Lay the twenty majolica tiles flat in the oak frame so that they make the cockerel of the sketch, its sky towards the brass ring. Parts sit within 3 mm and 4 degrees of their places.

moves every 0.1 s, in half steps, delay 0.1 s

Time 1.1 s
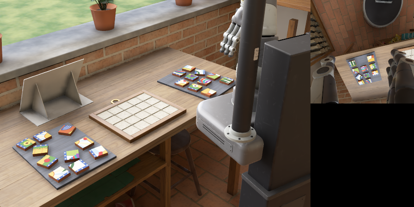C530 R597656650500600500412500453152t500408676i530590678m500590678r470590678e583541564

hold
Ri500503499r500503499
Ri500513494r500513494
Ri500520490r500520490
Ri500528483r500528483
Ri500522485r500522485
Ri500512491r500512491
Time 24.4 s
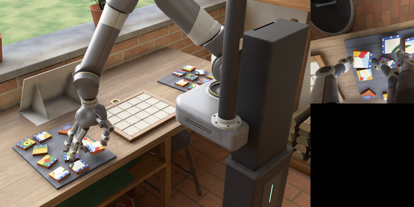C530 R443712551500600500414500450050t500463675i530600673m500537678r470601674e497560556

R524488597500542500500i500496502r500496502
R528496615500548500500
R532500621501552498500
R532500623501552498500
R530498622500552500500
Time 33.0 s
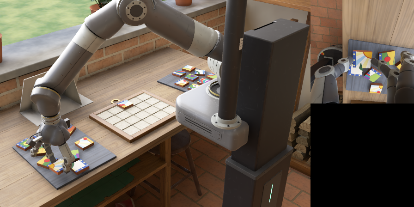C530 R416711522500600500426500567050t500462676i530611668m500535678r470609668e487575526

R541488596501552498500i500494504r500492505
R548494614500562500500i500493504r500492505
R551500621500564500500i500496502r500492504
R553500622500564500500
R551498621501564498500i500498501
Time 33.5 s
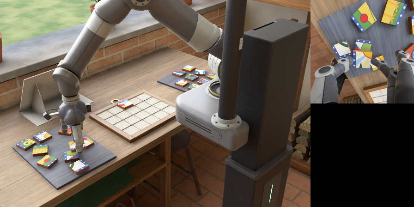C530 R430709555500600500477500597050t500462676i530601674m500535678r470597675e492565538

R551498621501566498500i500497501r500498501
R551500621500566500500e503494535
R551502621500564500500
R551506617503562499500i500497501r500499500
R547510609503558499500
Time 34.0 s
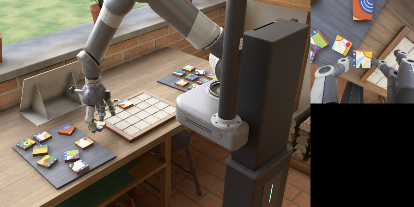C530 R443709585500600499533501594050t500462676i530597675m500535678r470595676e493563547

R542514595500550500500
R533514581500542500500
R526512560503532499500
R518510540503522499500
R510506520502510501500
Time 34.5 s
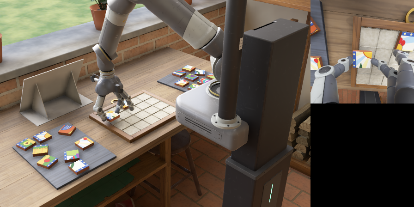C530 R453713607501600500569500573050t500462676i530595676m500535678r470594676e490567557

R505504510500504500500
hold
hold
hold
hold
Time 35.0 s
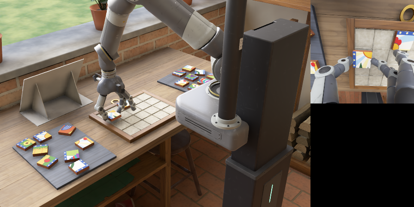C530 R453714609501600500571500570050t500462676i530595676m500535678r470594676e490568559

hold
R500506500
R498514499
R498516499
R500512500t500507499m500491498
R502508501t500502500m500497500
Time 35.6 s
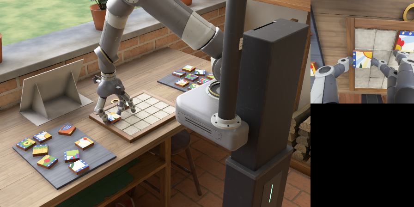C530 R453717609501600500571499570050t500462676i530595676m500535678r470594676e488570559

R502504501499502502500t500499500m500501500
R505504504t500498500m500502500
R510504508t500497500m500503500
R511504510t500497500
R508504507t500498500i500501500m500502500
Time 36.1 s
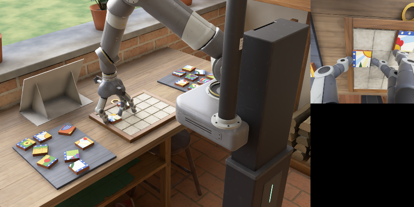C530 R454717610500600501571499570056t500459676i530594676m500538678r470594676e488570560

hold
hold
R502494501i500503499
R501482498t500499500m500501500
R496472492i500503498m500502500r500502499
R494466481i500515491r500515492
